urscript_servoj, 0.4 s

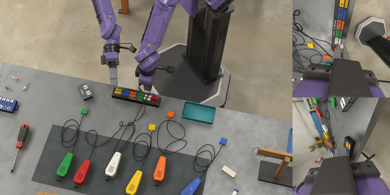R joints 64 9 91 83 31 32 -69, 525 214 57, 40 76 -50, -23 -45 -86, 0. L joints 150 0 -12 121 22 -35 -58, 422 315 86, 0 0 -100, -71 -70 0, 9. Torso joints 768. Camera 908 1184 1755, -24 -43 -87, -86 51 -2
servoj([1.1183, 0.1492, 1.5938, 1.4494, 0.5476, 0.5598, -1.2043]) # right
rq_move(255) # right
servoj([2.6144, -0.0072, -0.2126, 2.1121, 0.3849, -0.6085, -1.0189]) # left
rq_move(231) # left
set_torso([0.768])

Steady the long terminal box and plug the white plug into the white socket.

servoj([1.1090, 0.1344, 1.5885, 1.4211, 0.5481, 0.5422, -1.2066]) # right
servoj([2.5958, -0.0008, -0.2102, 2.1074, 0.3816, -0.5921, -1.0263]) # left
rq_move(255) # left
